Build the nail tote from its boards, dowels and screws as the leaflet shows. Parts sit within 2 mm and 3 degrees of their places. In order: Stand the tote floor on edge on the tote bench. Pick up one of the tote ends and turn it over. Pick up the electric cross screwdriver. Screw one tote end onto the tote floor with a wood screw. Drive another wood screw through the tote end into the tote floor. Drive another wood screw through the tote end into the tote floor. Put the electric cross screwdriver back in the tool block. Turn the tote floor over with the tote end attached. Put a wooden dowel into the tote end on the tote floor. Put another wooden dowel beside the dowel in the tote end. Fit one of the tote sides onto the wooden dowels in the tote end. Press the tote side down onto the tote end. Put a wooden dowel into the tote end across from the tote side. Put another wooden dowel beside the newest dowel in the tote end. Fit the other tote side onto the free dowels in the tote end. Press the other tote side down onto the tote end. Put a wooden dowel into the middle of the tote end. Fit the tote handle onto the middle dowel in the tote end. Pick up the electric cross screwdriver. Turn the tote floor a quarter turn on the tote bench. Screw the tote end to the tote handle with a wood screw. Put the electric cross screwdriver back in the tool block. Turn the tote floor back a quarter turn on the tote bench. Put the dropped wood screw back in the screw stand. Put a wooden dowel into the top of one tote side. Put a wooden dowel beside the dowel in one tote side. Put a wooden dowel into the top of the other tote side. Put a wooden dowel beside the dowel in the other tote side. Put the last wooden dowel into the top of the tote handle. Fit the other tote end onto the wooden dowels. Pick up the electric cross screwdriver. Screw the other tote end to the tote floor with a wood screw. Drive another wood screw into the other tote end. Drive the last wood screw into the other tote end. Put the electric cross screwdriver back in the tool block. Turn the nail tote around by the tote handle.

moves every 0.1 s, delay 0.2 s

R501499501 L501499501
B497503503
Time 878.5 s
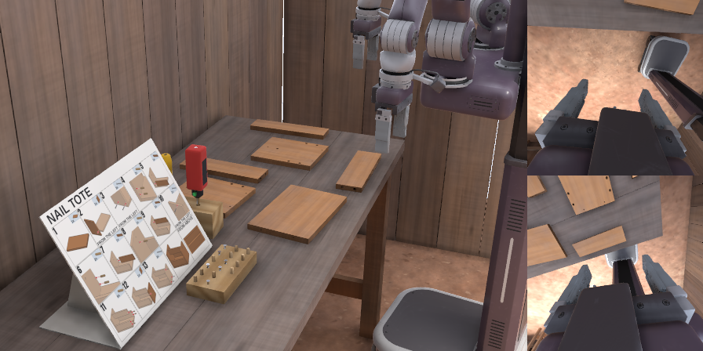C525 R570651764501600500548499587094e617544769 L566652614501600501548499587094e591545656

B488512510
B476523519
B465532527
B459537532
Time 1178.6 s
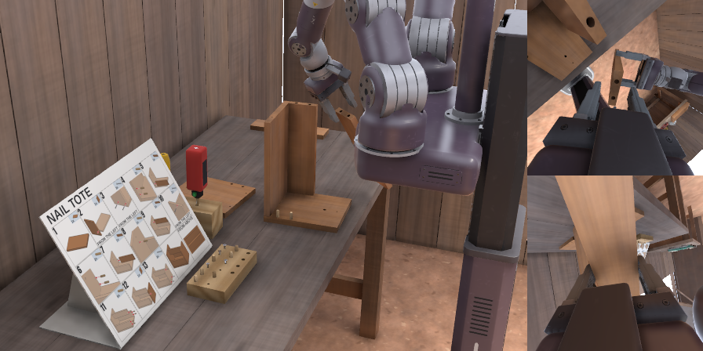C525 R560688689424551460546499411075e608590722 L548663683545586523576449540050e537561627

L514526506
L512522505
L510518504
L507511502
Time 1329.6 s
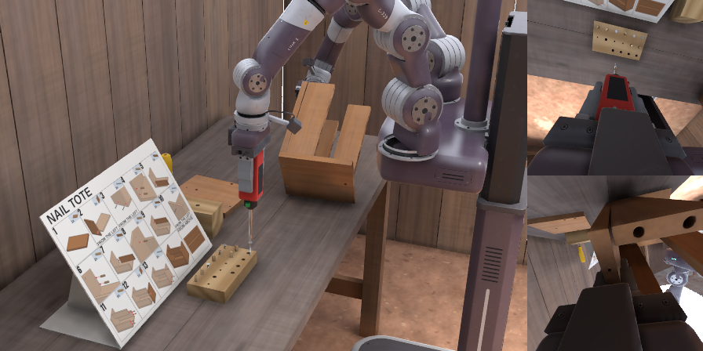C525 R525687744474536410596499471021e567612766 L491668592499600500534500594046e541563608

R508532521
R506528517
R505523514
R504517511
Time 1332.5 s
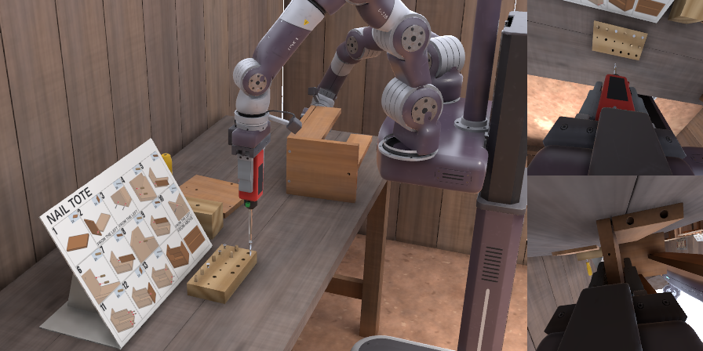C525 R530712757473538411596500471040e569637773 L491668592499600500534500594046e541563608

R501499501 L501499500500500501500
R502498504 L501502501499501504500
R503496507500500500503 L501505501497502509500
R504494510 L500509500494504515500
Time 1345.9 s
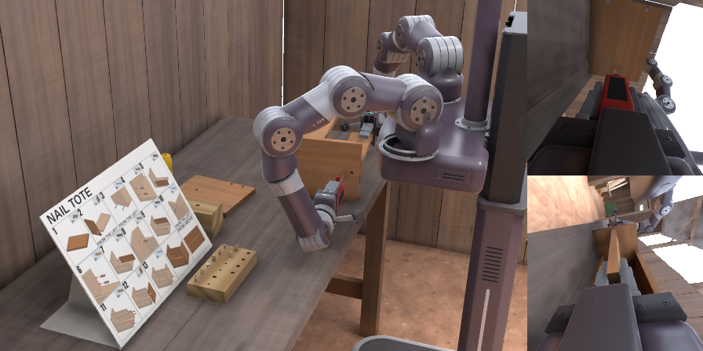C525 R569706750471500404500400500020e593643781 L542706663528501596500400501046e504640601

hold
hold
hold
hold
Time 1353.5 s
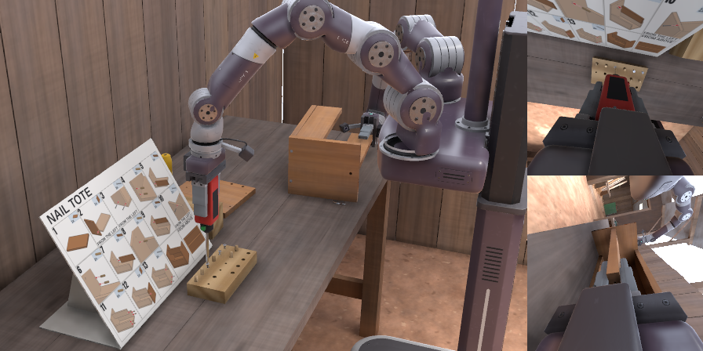C525 R569707749470500404500400500020e592642781 L467685596498600500536501593046e518580607

L502500498
L502496498
L501491499
L501486499
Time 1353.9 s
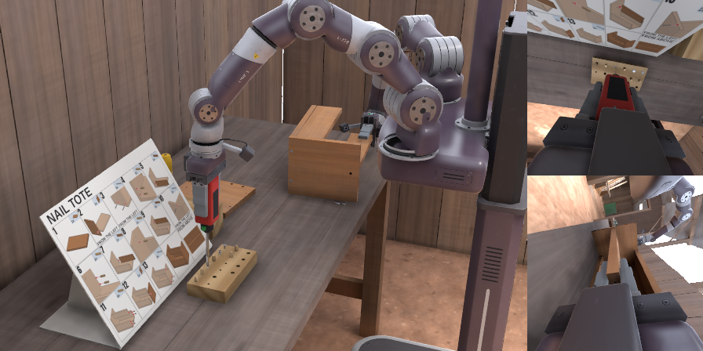C525 R569707749471500404500400500020e592642781 L467684596499600500536500593046e518580607

L501483499
L501479499
L500474499
L501471499
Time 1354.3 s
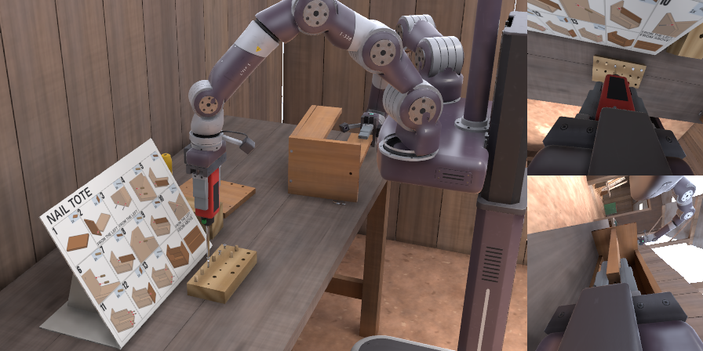C525 R569707749470500404500400500020e592642781 L467678596498600500536500593046e521576608

L501472499
L501481499
hold
hold
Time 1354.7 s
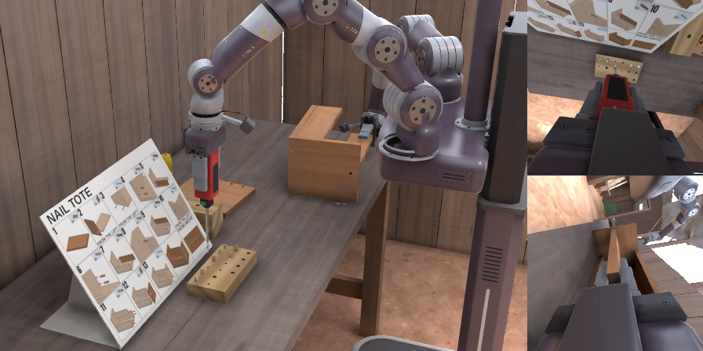C525 R569707749470500404500400500020e592642781 L467668596498600500536500593046e525572608

L500499499
L501499499
L502501499499501503500
L504505499498502507500
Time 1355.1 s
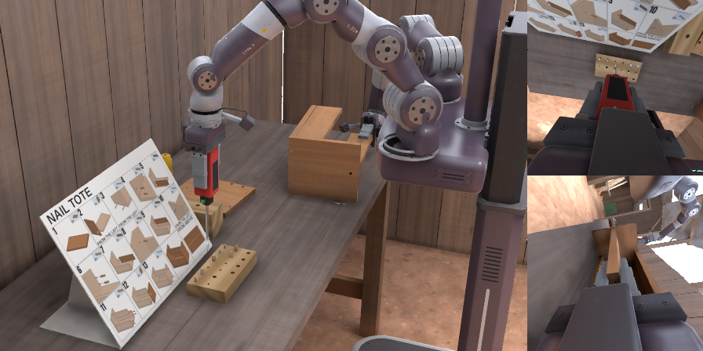C525 R569707749471500404500400500020e592642781 L467668596499600500536500593046e525572608

L507510499497504514500
L509512498495506520500
L509510493493505524500
L507506487491504525500
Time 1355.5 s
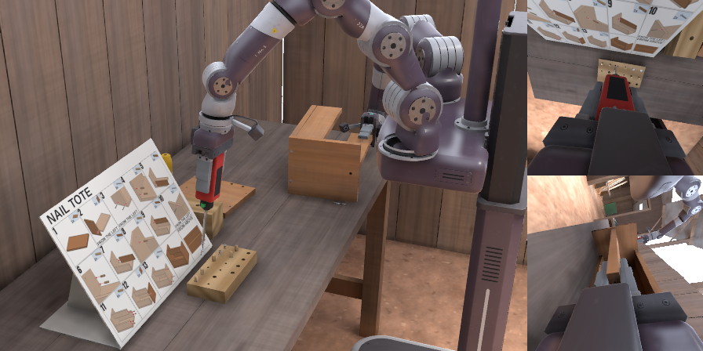C525 R569707749471500404500400500020e592642781 L469672596480598496540512591046e530568610

L507503483492502525500
L509503482495501524500
L515507488503501519500
L521513498511501514500
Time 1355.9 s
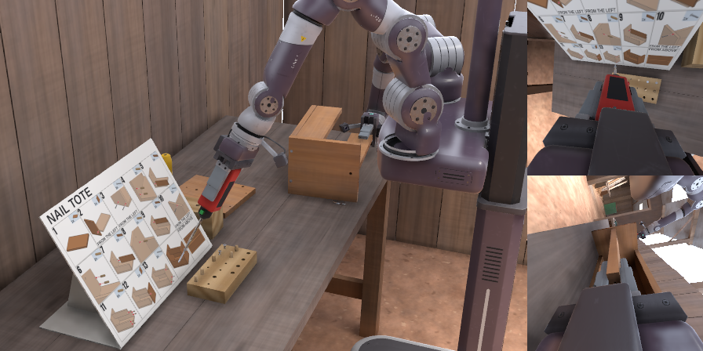C525 R569707749470500404500400500020e592642781 L472675591446583487534536587046e537566608

L524516511520501508500e498511478
L524517519525502503500e496513475
L524516521528502499500e495514473
L522513520529502498500
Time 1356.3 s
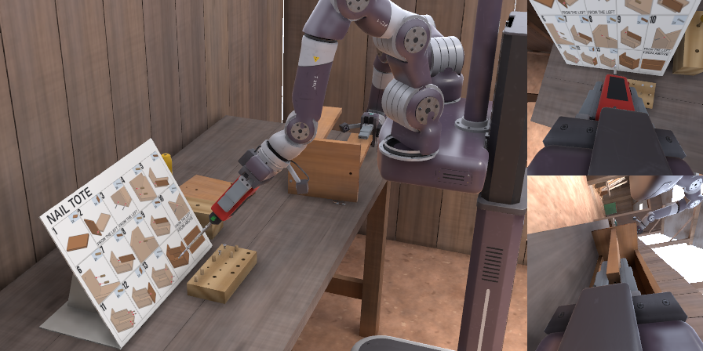C525 R569707749470500404500400500020e592642781 L481681595435576507531518593046e536571599

L521509519529502497500
L521506518528502496500
L521505516528502494500
L521503514527503493500
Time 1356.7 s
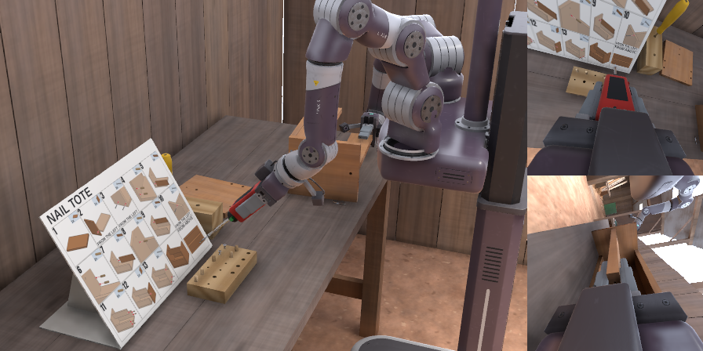C525 R569707749471500404500400500020e592642781 L489685604438568539533477592046e534577587

L523503513527504492500
L524503512526506491500
L526504511524508490500
L528506511523509488500
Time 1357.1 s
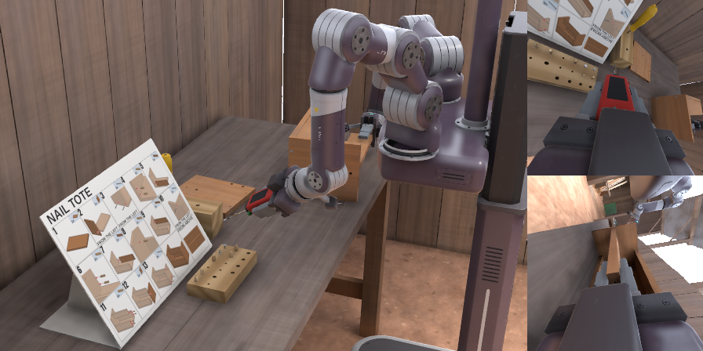C525 R569707749471500404500400500020e592642781 L499686611448553567534440573046e533586575

L531508512521511486500
L533511513520513485500
L535514515518514485500
L536516519517515484500
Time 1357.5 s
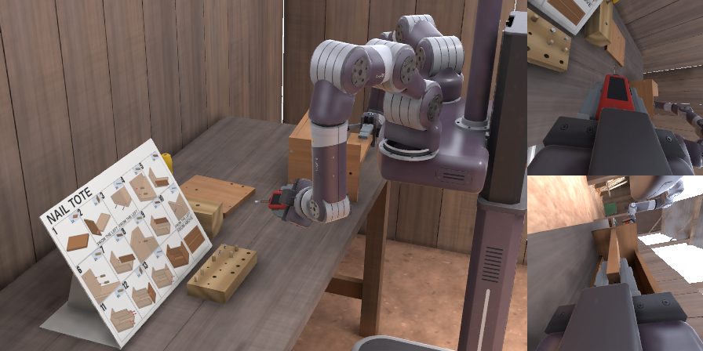C525 R569707749471500404500400500020e592642781 L511689616468535588529415545046e531599566

L537518524516517484500
L538521529515519484500
L539523535512519485500
L539523538510519486500
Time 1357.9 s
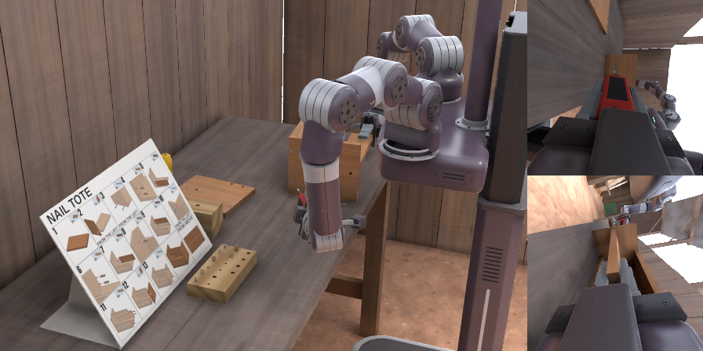C525 R569707749471500404500400500020e592642781 L527696626497516599516403516046e524618564

L535519538508516489500
L528515535506512493500
L519508530503507496500
L512503524
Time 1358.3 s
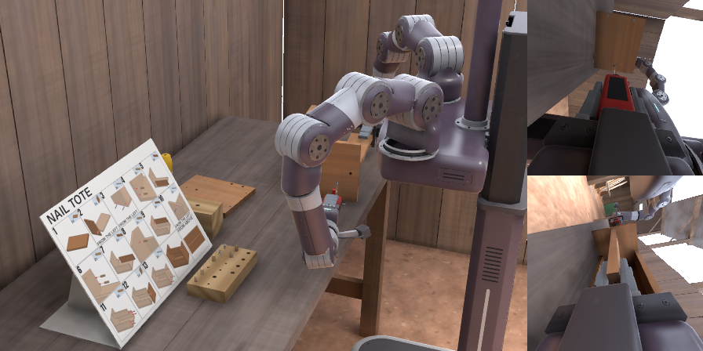C525 R569707749471500404500400500020e592642781 L541704642522501598501400501046e514636575

L506500516
L503499509
L501499503
L500499500500500500500
